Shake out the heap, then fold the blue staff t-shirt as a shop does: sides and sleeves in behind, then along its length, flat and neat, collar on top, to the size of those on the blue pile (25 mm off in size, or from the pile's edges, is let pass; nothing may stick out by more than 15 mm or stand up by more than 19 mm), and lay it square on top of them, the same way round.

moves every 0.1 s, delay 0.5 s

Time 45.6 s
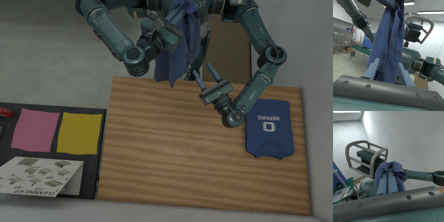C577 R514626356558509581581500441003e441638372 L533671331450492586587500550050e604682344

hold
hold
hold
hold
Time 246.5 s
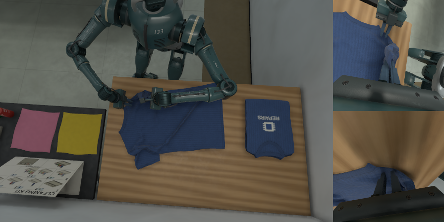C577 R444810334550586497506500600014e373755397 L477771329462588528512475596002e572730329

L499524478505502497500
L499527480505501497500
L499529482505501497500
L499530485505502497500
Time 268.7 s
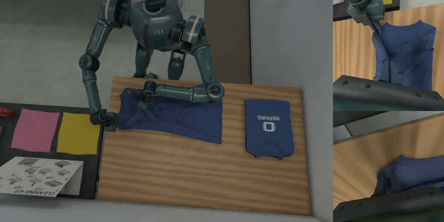C577 R430810299538592498506500600014e397748374 L465778318470593477529532590003e556725323

L501529511495505499500
L501525507496504499500
L500519504497503499500
L500510502498502500500
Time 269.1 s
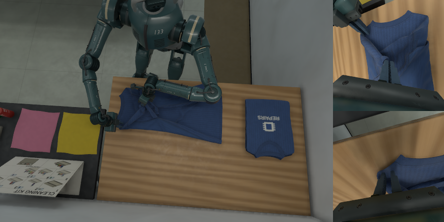C577 R430810299538592498506500600014e397748374 L465788326470592475540536584003e555729323

hold
hold
hold
hold
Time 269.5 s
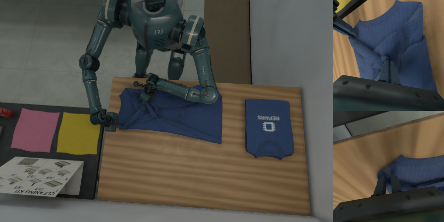C577 R430810299538592498506500600014e397748374 L466801331469590470548542577003e552736323

hold
L500499499
hold
hold
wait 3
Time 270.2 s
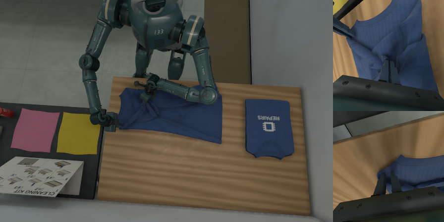C577 R430810299538592498506500600014e397748374 L466802332469590469549543576003e552738323

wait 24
L499494497497499501500
L499487494493499503500
L499481492489499506500
L500477489486499508500e506493501
L499476487485499508500
L499477486485499507500
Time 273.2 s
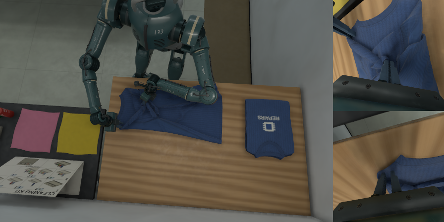C577 R430810299538592498506500600014e397748374 L466802331469590469549543576003e552737323

L499479486485499507500
L499480484485498508500
L499481483485498508500
L499483483485498507500
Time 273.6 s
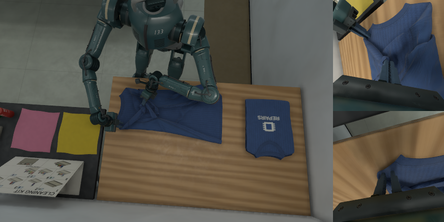C577 R430810299538592498506500600014e397748374 L466794328462581456543558569003e554735324

L499487486488499505500
L499491490491499504500
L500496494
hold
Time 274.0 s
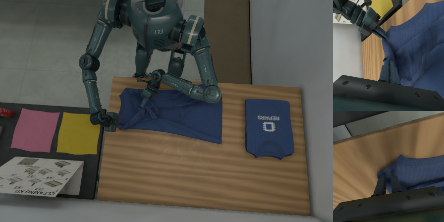C577 R430810299538592498507500600014e397748374 L465784321454562437533578553003e556735324

hold
hold
hold
L499500500499500500500
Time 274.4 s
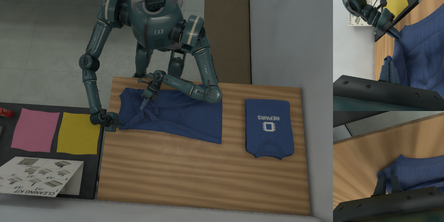C577 R430810299538592498507500600014e397748374 L465778316451548427526588540003e558736325

L500501501500500500500
L500506506503500499500
L501511511506501498500
L501518517509502496500e496501499
L501524521511502495500e492503499
L501528520512501494500
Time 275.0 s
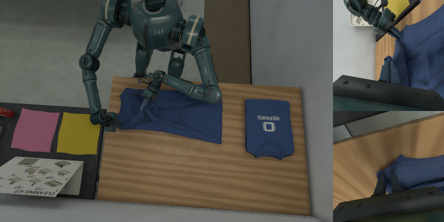C577 R430810299538592498507500600014e397748374 L465778316451547426526588539003e558737325

L501530518513501493500
L501531516513501493500
L501531513512501493500
L501526510510501494500
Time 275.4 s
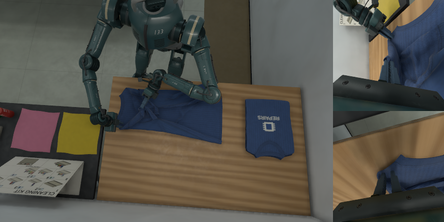C577 R430810299538592498507500600014e397748374 L465783320452555431530584546003e557738324

L500519506507500496500
L500511503504500498500
hold
hold
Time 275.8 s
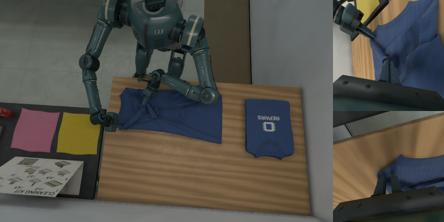C577 R430810299538592498507500600014e397748374 L466797329458572445539569561003e554741324

hold
hold
hold
L500500499500500500515
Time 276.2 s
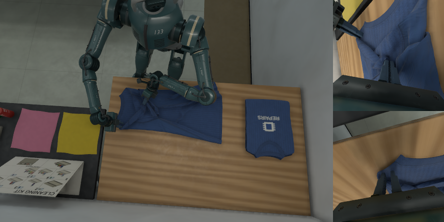C577 R430810299538592498506500600014e397748374 L466804332462579452543561567003e552744325

hold
hold
hold
hold
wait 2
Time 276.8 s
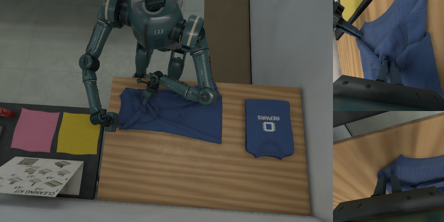C577 R430810299538592498506500600014e397748374 L466804331462579452543561567014e552744325

hold
L502498506502500500500
L504496513504499500500
L506493517505499501500e503495499
L508491518507499501500
L510490512510497501500
L511489505511495502500
L512489501512495502500
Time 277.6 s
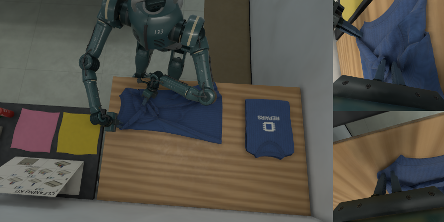C577 R430810299538592498507500600014e397748374 L466804332462579453543561567018e552744325

L513488500513494502500
L513487499513494502500
L514487498513494503500
L516486497513494503500
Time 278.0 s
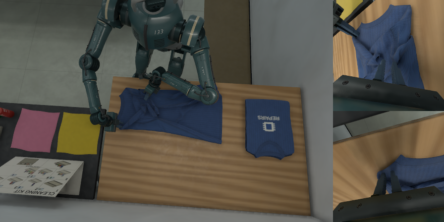C577 R430810299538592498506500600014e397748374 L470800339462584461540553575018e555741325

L516486496512494502500
L513488496510495502500
L510491497507496501500
L506495498504498500500
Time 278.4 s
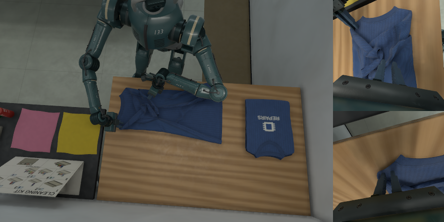C577 R430810299538592498506500600014e397748374 L475795340462589473531539587018e566737327

hold
hold
hold
hold
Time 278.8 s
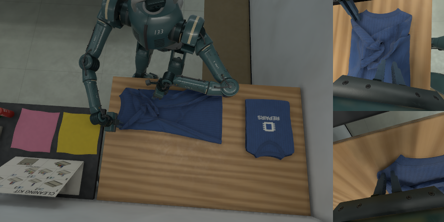C577 R430810299538592498507500600014e397748374 L482789338460591486522524595018e577732332

hold
L500501500
hold
L500501500
hold
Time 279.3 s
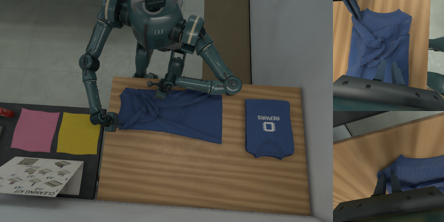C577 R430810299538592498507500600014e397748374 L483787338460591488520521596018e579731334

hold
L499501498501496499482
L498501496502493498500
L498500493504490497500
L498500492505487496500
L497501491505485495500
L497501492505485494500
L497501492505485495500
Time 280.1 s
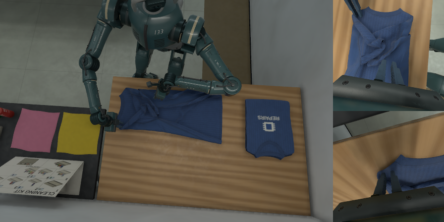C577 R430810299538592498507500600014e397748374 L483788338462592488516520597010e579731333

L497501491505485495500e485494492
Re500500500 L497501492505485495500e484495493
L497500492505485495500
L497501492505485495500
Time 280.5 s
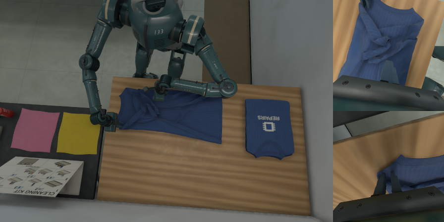C577 R430810299538592498507500600014e397748374 L482788335469594487501514599000e573731330

L497502493505486494500
L497501493505486495500
L497500493505485495500
L497500493505485495500
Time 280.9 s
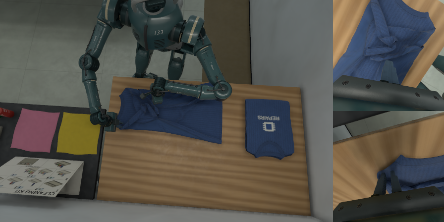C577 R430810299538592498506500600014e396748374 L481788331480597489476506597000e567730327

L496501493505486495500
L496501493505485495500
L496501493505485496500
L495501493503485498500
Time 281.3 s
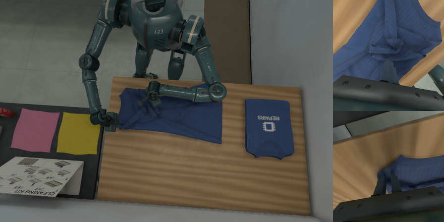C577 R430810299538592498506500600014e397748374 L480788328489599492458503591000e560730325

L494502492501484499500
L494503491500484500500e494499499
L493504490500483500500e494499499
L493505490500483500500e493502499
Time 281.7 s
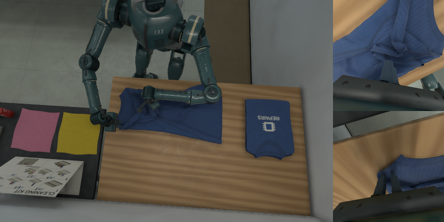C577 R430810299538592498506500600014e397748374 L478788325499600499436500577000e554730323

L493507490500484500500e493504499
L493507491500484500500e494503499
L493508492500484500500
L494509492500484500500
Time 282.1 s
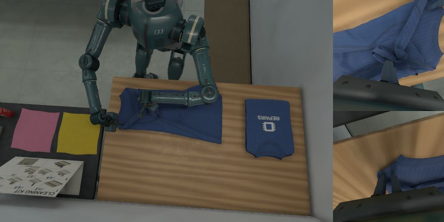C577 R430810299538592498507500600014e397747374 L475789321500600501420500559000e551730322

L496510493500483500500
L497511496500483500500
L497513497500485500500
L498519499500491500500
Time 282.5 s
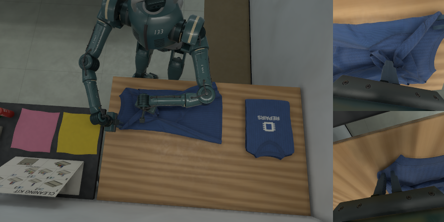C577 R430810299538592498506500600014e397748374 L472792317500600501407500537000e547731322

L500525499500496500500
L500525500
L500520500
L500511500
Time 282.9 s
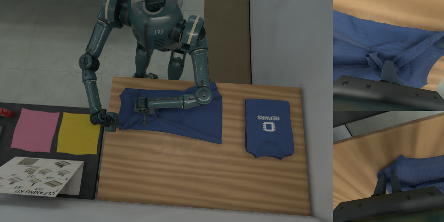C577 R430810299538592498506500600014e397748374 L470796315500600501401500513000e545734322

hold
hold
hold
hold
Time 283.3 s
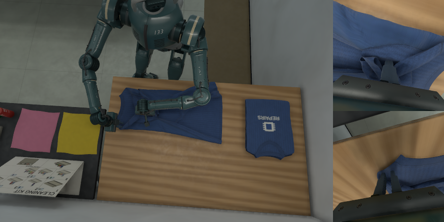C577 R430810299538592498506500600014e397748374 L470806315500600501400500507000e544739322

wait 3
L500501500500500500540
L499501501500500500540
L499501502500500500540
L499500502500500500540
L500500502500500500540
L500500502500500500540e499495499
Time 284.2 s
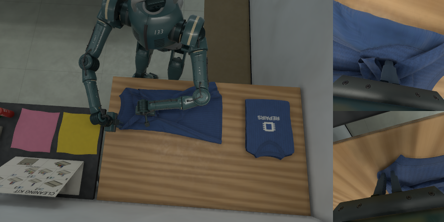C577 R430810299538592498506500600014e397748374 L470808315500600501400500507000e544740323

L500501502500500500540e498496499
L499501502500500500540e499500500
L499501503500500500540
L499500503500500500540
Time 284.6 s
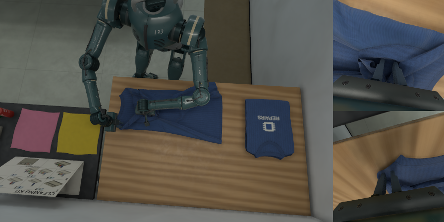C577 R430810299538592498506500600014e397748374 L470808316500600501400500507028e544740323

L500501502500500500535
L500501501
hold
hold
